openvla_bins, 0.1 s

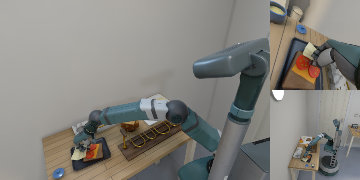R -264 317 863, 12 83 55, -99 7 12, 9, tips 14 34 125, 21 59 126, 4 58 126. Camera 731, -4 -86 -50

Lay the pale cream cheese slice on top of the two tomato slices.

127 128 128 129 126 132 0 129 132 127 128 125 126 128 126 127
